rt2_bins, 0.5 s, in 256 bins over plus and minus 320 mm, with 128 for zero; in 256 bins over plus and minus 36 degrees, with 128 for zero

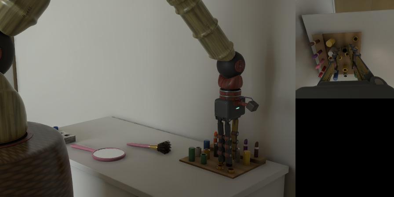R 698 -166 43, 1 -1 -100, -100 -1 -1, 28. Base. Camera -308 -874 477, 67 71 -21, 73 -69 -1

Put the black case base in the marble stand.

0 128 128 128 128 128 128 238 128 128 128
